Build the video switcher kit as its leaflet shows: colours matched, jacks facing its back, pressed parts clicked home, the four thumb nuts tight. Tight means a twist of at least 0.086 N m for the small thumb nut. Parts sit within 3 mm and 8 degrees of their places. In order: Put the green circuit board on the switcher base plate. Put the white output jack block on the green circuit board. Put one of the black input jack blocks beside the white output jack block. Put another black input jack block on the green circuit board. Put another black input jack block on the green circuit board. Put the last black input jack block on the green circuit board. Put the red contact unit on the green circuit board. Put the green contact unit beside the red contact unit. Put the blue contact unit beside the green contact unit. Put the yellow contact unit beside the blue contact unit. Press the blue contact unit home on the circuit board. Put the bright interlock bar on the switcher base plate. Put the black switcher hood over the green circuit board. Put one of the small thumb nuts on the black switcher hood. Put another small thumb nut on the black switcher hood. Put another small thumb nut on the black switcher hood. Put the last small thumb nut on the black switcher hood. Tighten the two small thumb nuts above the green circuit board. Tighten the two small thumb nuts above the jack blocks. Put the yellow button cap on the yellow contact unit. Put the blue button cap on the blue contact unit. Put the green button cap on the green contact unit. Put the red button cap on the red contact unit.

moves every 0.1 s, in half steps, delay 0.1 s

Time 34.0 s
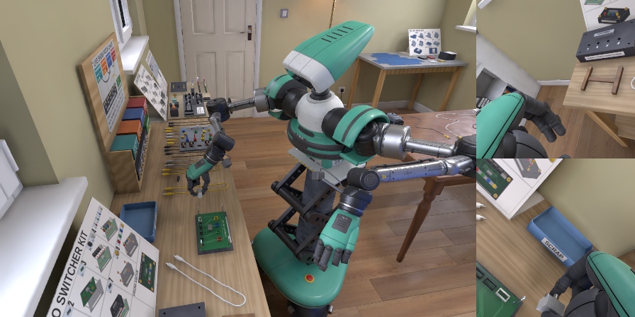C532 R463675461499600501403500475007t515531624i515562625m507545563r490542556l478542551e479632552 L553651371500600500561500580022t515472624i524435625m507435625r490460566l479461559e652598408

R508536441500520500500
R504544471
R502542492
R500524500498500501500
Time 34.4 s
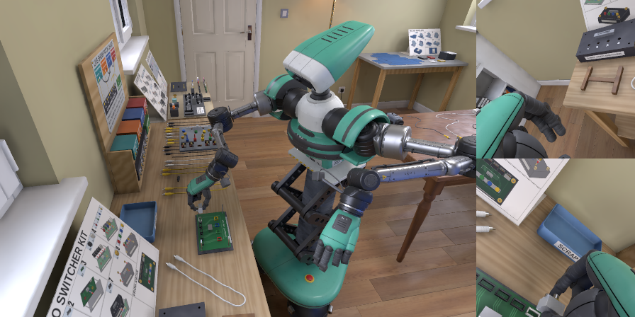C532 R464682452500600502401500484007t515531624i515562625m507545563r490542556l478542551e481635542 L553652371500600500561500580022t515472624i524435625m507435625r490460566l479461559e652598408

hold
hold
R496510505504500502500
R494520509t502513496r500501500e498498501
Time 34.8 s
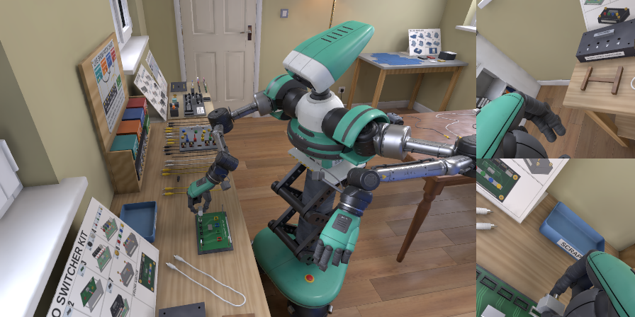C532 R464684452499600501401499484007t515531624i515562625m507545563r490542556l478542551e481637542 L553651371500600500561500580022t515472624i524435625m507435625r490460566l479461559e652598408

R496528505503498501500
R500528500
R502522499
R498510501
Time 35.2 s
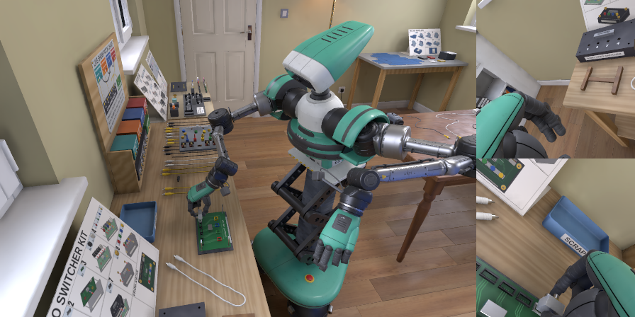C532 R463690453498600503401499483007t516531624i515562625m507545563r490543556l478542551e482638542 L553651371500600500561500580022t515472624i524435625m507435625r490460566l479461559e652598408

R497504502
R498506504
R499508503
R500508500
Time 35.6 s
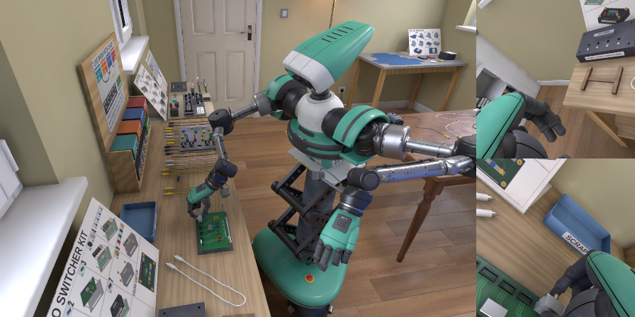C532 R462692454498600503401499483007t516531624i515562625m507545563r490543556l478542551e482638542 L553651371500600500561500580022t515472624i524435625m507435625r490460566l479461559e652598408

hold
R502502499
hold
hold
R500510500t502516495i503484495
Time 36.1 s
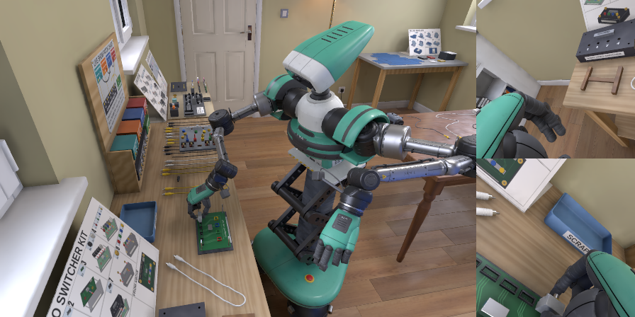C532 R462692454498600503401499484007t516531624i515562625m507545563r490543556l478542551e482639542 L553651371500600500561500580022t515472624i524435625m507435625r490460566l479461559e652598408

R500516500t503526490i505474489m500500501
R501520502t503530488i505471487
R501522502t504530487i506471486
R501524502t504529488
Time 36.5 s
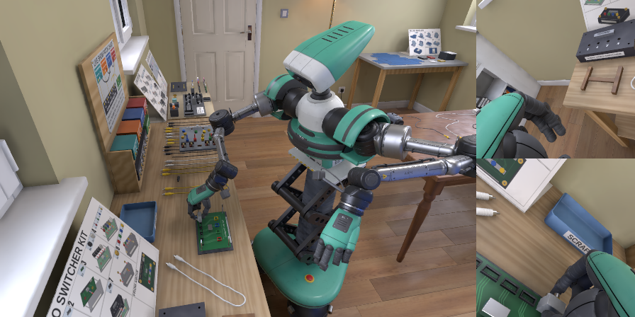C532 R462693454498600502401498484005t515533624i516562625m507545563r490543556l478542551e482639542 L553651372500600500561500580022t515472624i524435625m507435625r490460566l479461559e652598408

Rt503529487m500500499
R500516500
R500510500
R500504500
R501498502
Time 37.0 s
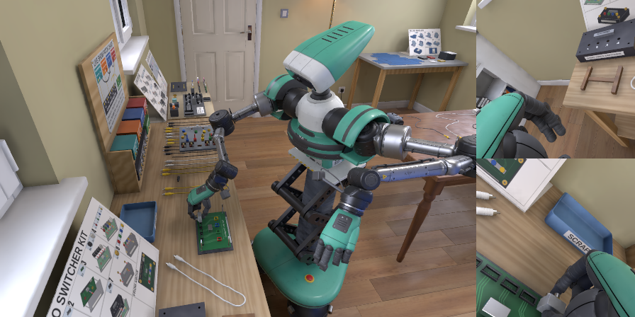C532 R462693453498600503401499484005t515533623i515562625m507545562r490543556l478542551e482639542 L553652372500600500561500580022t515472624i524435625m507435625r490460566l479461559e652598408

R501496502
R500494500
hold
hold
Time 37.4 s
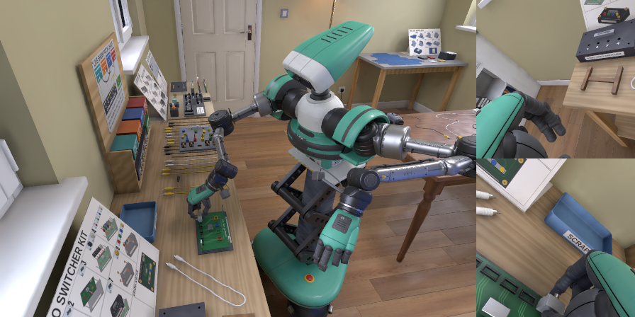C532 R463692454498600503401499484006t515532624i515562625m507545562r490543556l478542551e482639542 L553651371500600500561500580022t515472624i524435625m507435625r490460566l479461559e652598408

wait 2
R500500500t502516495i503485495
R500502500t500501500i500499500
Rt500499500i500501500
R500496500t500499500i500501500
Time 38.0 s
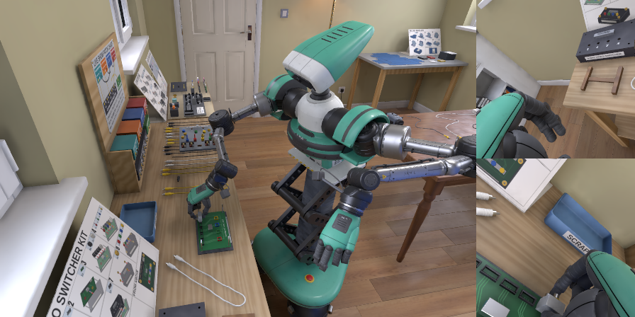C532 R463692453498600503401499484008t515531624i516563625m507545562r490543556l478542551e482639542 L553651371500600500561500580022t515472624i524435625m507435625r490460566l479461559e652598408

R501474502t500499499i500502499
R501448504t500498500i500502500e492474503
R496430519500496500500t500497499i500504500e486466522
R494428541500488500500t500496500m500500502r500499501l500499501e483466549
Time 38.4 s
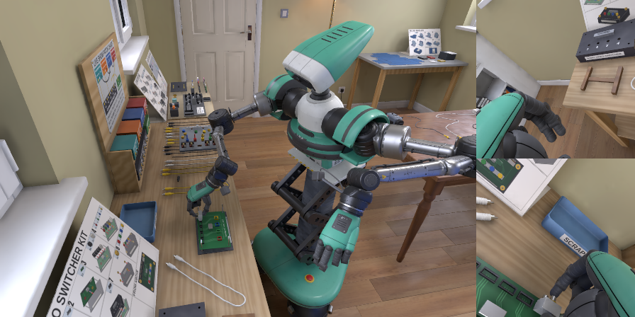C532 R463685454498600503401499483011t515529624i515565625m507545562r490543556l478542551e481635544 L553651371500600500561500580022t515472624i524435625m507435625r490460566l479461559e652598408

R492454573502478499500i500502500m500499506r500498504l500498504e484478589
R489480600502470499500t500498501m499499508r500499503l500499503e492484625
R486496614500466500500m499499507r500499507l501498503e505486645
R488500616500464500500m500500502r500499505l501499504e520480649
